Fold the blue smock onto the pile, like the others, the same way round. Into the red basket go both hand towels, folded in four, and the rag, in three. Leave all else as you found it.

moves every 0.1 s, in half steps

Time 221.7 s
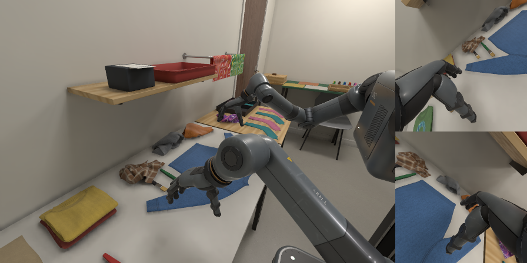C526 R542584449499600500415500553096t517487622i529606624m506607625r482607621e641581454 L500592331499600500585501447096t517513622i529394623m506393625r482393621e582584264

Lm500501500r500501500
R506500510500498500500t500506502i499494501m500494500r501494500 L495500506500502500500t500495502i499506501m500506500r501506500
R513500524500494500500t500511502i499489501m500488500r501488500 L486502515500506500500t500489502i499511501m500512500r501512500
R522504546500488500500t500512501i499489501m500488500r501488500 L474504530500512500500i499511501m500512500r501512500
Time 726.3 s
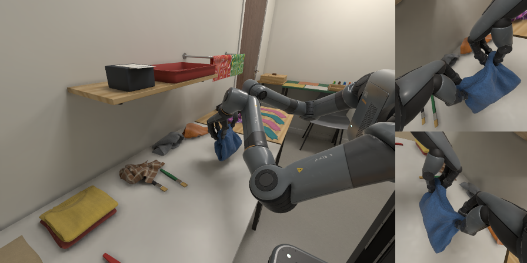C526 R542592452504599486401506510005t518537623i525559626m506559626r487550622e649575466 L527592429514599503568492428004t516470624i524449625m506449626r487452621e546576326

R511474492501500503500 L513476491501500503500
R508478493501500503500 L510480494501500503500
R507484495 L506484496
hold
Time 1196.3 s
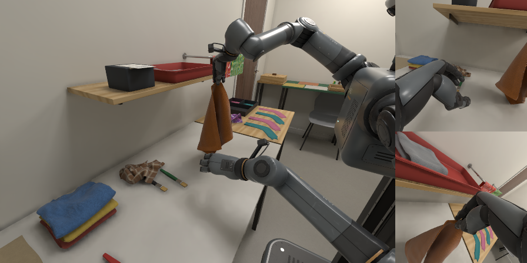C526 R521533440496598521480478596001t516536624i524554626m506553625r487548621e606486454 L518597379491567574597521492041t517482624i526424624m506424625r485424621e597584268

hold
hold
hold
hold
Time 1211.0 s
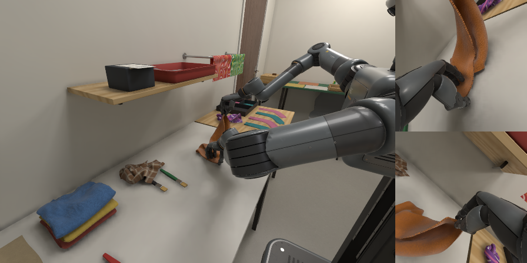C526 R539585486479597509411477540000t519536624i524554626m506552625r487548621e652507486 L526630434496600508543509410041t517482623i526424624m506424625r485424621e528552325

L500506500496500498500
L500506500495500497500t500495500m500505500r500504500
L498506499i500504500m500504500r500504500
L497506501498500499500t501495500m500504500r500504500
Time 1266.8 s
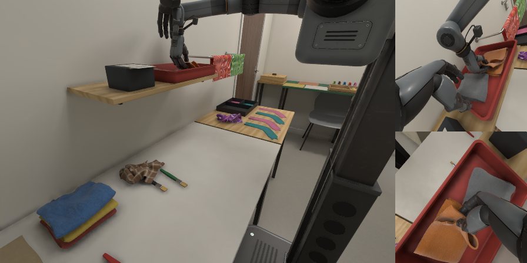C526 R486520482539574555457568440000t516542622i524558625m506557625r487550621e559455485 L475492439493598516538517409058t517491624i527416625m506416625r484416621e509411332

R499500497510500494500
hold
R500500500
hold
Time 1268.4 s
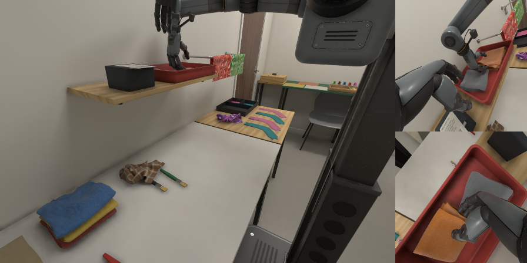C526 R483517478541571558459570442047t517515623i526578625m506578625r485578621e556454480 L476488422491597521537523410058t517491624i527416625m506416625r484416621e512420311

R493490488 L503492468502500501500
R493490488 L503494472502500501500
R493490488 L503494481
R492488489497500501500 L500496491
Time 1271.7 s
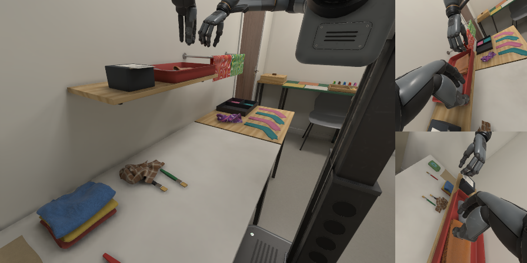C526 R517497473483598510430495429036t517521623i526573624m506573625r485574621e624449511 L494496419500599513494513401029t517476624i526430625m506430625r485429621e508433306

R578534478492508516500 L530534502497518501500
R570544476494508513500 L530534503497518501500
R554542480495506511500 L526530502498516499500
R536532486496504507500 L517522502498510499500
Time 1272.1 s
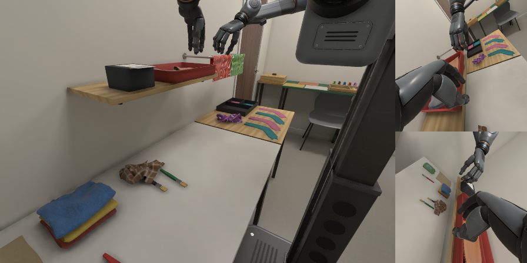C526 R532505468473596507427484434036t517521623i526573624m506573625r485574621e643446505 L500503419502599511481511402029t517476624i526430625m506430625r485429621e505434308

R517518493498502504500 L506512501
R504508497 L500504500500502500500
hold
L500500500
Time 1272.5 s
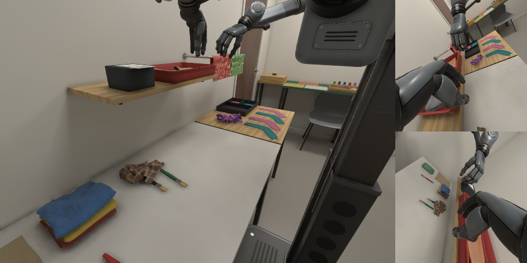C526 R533507467471596506426482435036t517521623i526573624m506573625r485574621e646446504 L501505419502599510478511403029t517476624i526430625m506430625r485429621e505434309

hold
R502504501 L503504499
R502510501e500510500 L500510500e500508500
R500520500e500520500 L500520500e502520501
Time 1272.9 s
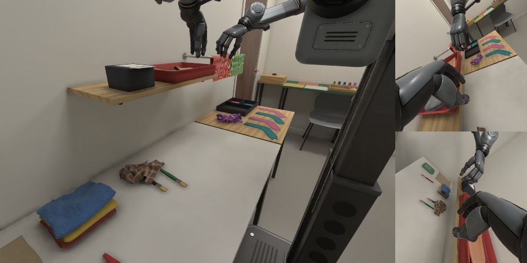C526 R534508467471596506426482435036t517521623i526573624m506573625r485574621e646447504 L502506419502599510478511403029t517476624i526430625m506430625r485429621e505435309

R498528499e500530500 L500528500e502530501
R498534499e500536500 L500536500e500536500
R500542500e500540500 L498542499e499540502
R500550500e499544502 L500550500e497544501
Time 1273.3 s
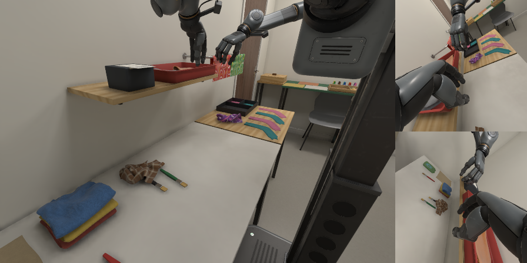C526 R533516467472596506426482435036t517521623i526573624m506573625r485574621e645454504 L501513419502599510478510403029t517476624i526430625m506430625r485429621e505442309

R500550500e499544502 L500550500e497544501
R500544500e500542500 L500544500e500542500
R500542500e500542500 L500542500e500542500
R500542500e500542500 L500540500e500542500
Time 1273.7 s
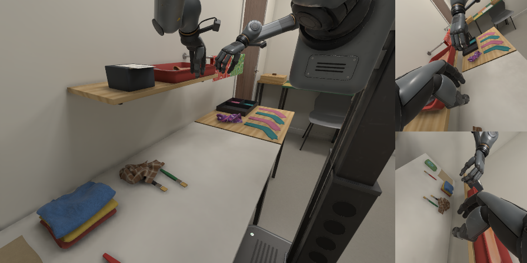C526 R533526467471596506426482435036t517521623i526573624m506573625r485574621e645464504 L501524419502599510478510403029t517476624i526430625m506430625r485429621e504451309

R503542499e500542500 L500542500e500542500
R500538500e501540498 L500538500e500540500
R500540500e500542500 L500540500e500542500
R500542500e500542500 L500542500e500542500
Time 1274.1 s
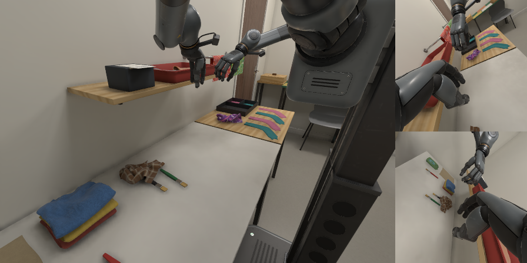C526 R533535467471596506426482435036t517521623i526573624m506573625r485574621e645473504 L501533419502599510478511403029t517476624i526430625m506430625r485429621e504460309

R500542500e500542500 L500542500e500542500
R500542500e500542500 L500542500e500542500
R500540500e500542500 L500540500e500542500
R500540500e500540500 L501540498e501542498
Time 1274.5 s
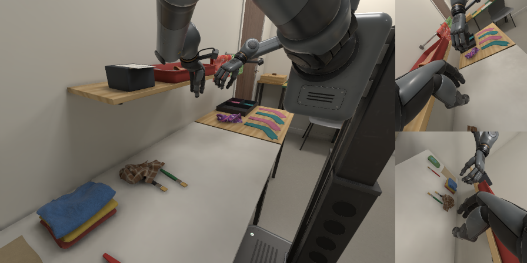C526 R533544467471596506426482435036t517521623i526573624m506573625r485574621e645482504 L501542419502599510478511403029t517476624i526430625m506430625r485429621e504470309

R500538500e500540500 L501538498e501540498
R500538500e500540500 L500538500e500538500
R501542498e500540500 L500542500e499540502
R500540500e500540500 L500542500e500542500
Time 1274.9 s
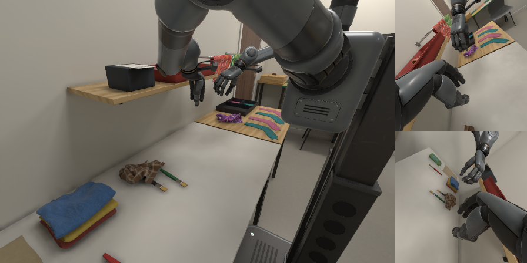C526 R533553467471596506426482435036t517521623i526573624m506573625r485574621e645490504 L501551419502599510479511403029t517476624i526430625m506430625r485429621e504478309

R500540500e500540500 L500540500e500542500
R500538500e501540498 L500538500e500540500
R501542498e500542500 L500542500e500542500
R502542501e500542500 L500542500e500542500
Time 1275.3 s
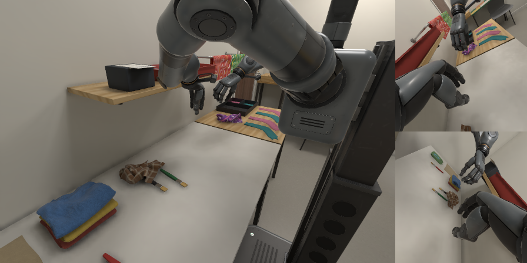C526 R533562467471596506426482435036t517521623i526573624m506573625r485574621e645499504 L501559419502599510479511403029t517476624i526430625m506430625r485429621e504487309

R500540500e500542500 L500540500e500540500
R500540500e500540500 L500540500e500540500
R500542500e500540500 L500540500e500540500
R500540500e500540500 L500540500e500540500
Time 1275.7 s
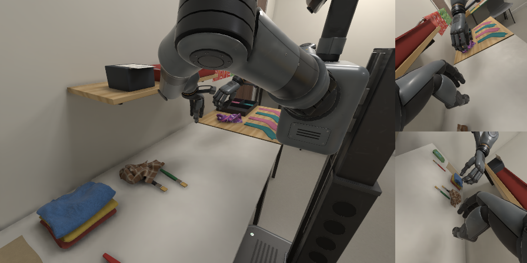C526 R534571467472596506426482435036t517521623i526573624m506573625r485574621e645508504 L501568419502599510479511403029t517476624i526430625m506430625r485429621e504496309

R500538500e500540500 L500538500e500540500
R500538500e500540500 L501538498e501540498
R500536500e501538498 L501536498e503538499
R500528500e504538497 L500530500e504538497
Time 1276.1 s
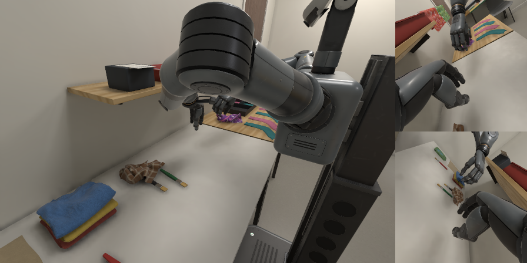C526 R533579467472596506426482435036t517521623i526573624m506573625r485574621e645517504 L501577419502599510479511403029t517476624i526430625m506430625r485429621e505504309

R500520500e504530497 L500520500e503530499
R503514499e501516498 L500512500e500516500
hold
hold
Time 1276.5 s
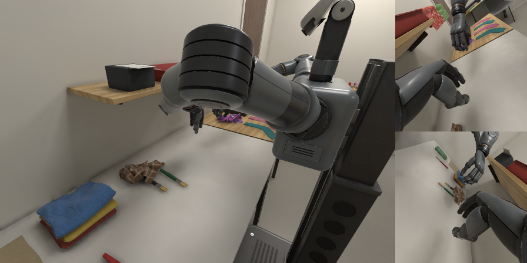C526 R534582467471596506426482435036t517521623i526573624m506573625r485574621e646521504 L501579419502599510479511403029t517476624i526430625m506430625r485429621e505509309

hold
hold
Lt500502500i500497500m500501499
Lt500510502i501488502m500510494r500506497
Lt499523501i502476501m500524476r501520484
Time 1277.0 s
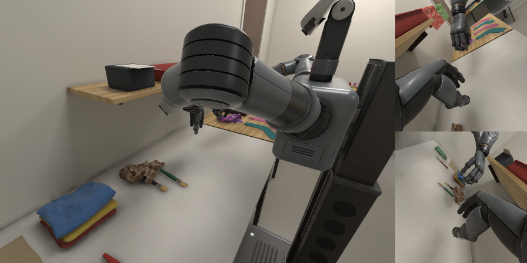C526 R534582467471596506426482435036t517521623i526573624m506573625r485574621e646521504 L501579419502599510479511403036t517482625i526423626m506436621r486433619e505509309

Lt500531499i503471499m500523462r502529465
Lt500527497i502477497m500513462r501522456
Lm500504477r500511465
Lm500502491r500502483
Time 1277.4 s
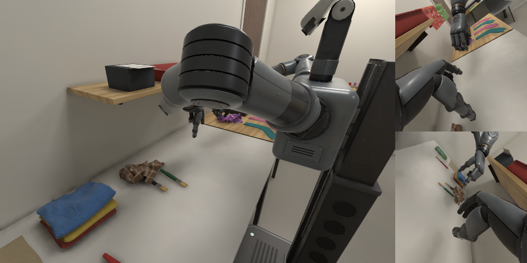C526 R534582467471596506426482435036t517521623i526573624m506573625r485574621e646521504 L501580419502599510479511403069t517511622i529396624m506456579r487460572e505509309

Lm500501495r500501493
Lr500499496
hold
hold
R500502500 L500502500t500498501
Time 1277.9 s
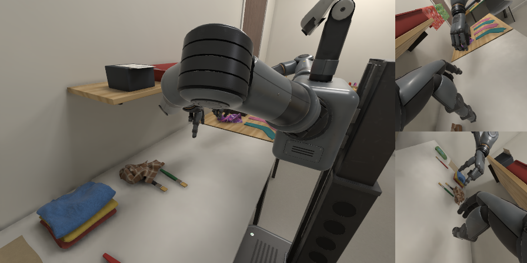C526 R534582467471596506426482435036t517521623i526573624m506573625r485574621e646521504 L501580419502599510479511403070t517513622i529395624m506456575r487460567e505509309

R496510498 L496512494502494501500t500487502i499506501
R494520495 L490526484503490499500t500482502i499511501
R489530490500498500500 L485540472505484498500i499511501e510530471
R486538488502498501500 L477552464507480499500t500490500i499511500
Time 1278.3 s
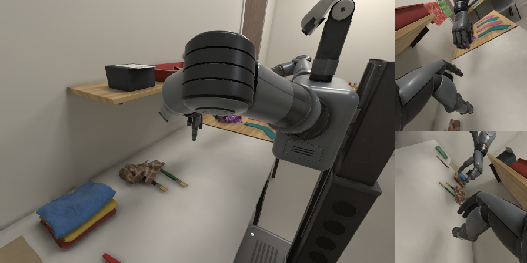C526 R532586466471596506427482434036t517521623i526573624m506573625r485574621e643522505 L499585416502599513485513402049t517497624i528406625m506456575r487460567e506512305

R482542487502498501500 L475556461507476499500t500490500i499511500
R479540488502498501500 L473554460506476501500t500486500i499510500
R477540489 L470550461506476501500i499511500
R475538488500496500500 L468548457507474499500t500491500i499511500
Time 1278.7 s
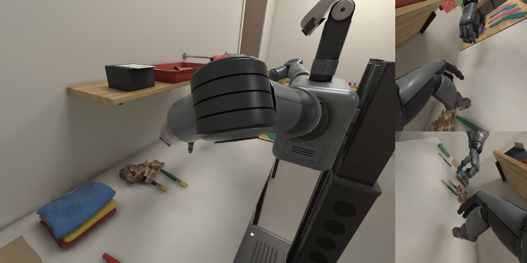C526 R528595464471595507428483433036t517521623i526573624m506573625r485574621e635527509 L493596408499598518503518402029t517483624i527418625m506456575r487460567e510517298

R473534487502496501500 L464544455506472501500t500493500i499512500
R472532484 L459538456506472501500t500493500
R469530482502498501500 L455532460504472502500t500498500i499506500
R467528486502496501500 L451530463504472502500t500500499i500503499
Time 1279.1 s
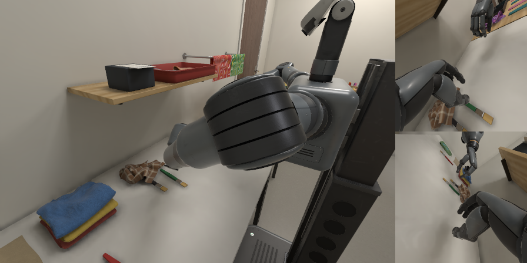C526 R521602460471595507429483431036t517521623i526573624m506573625r485574621e625532512 L485604399495598521523522405016t517476624i526430625m506456575r487460567e515521292

R470522489 L453524473504476502500t500494498i499509498m500500498r500500498
R476516490501498503500 L461520476502480501500t500498500i500501500m500500499r500500499
R478514491 L465514481502482501500
R473514491 L461516481504480502500i500497501m500500501r500500501e503520490
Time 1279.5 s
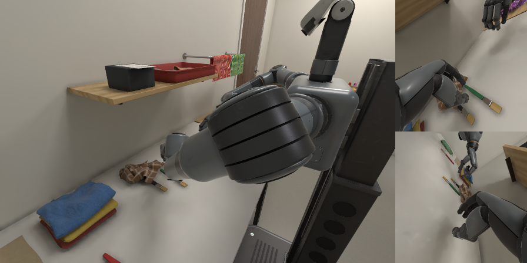C526 R515606458469595507431483430036t517521623i526573624m506573625r485574621e618536513 L475609394491597522538523411012t517474624i525434625m506456574r487460566e516524291

R466518488502498501500 L450522480504476502500e499526493
R460518487502496501500e449510499 L436528480504472502500e491526500
R458516486 L430524488502474501500
R463512489502498501500 L441518498501480503500
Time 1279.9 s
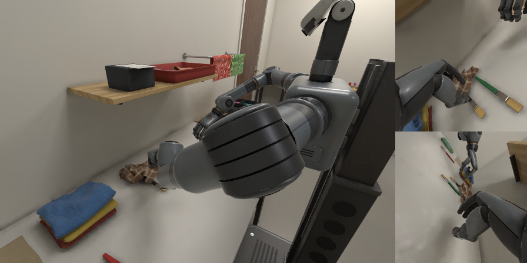C526 R507610455469595508432484429036t517521623i526573624m506573625r485574621e608538512 L463613390486597522553526419013t517475624i525433625m506456575r487460567e514529291

R472510493 L457514501499486502500
R484504497 L475508501500490500500
R495500497 L490502502500496500500
hold
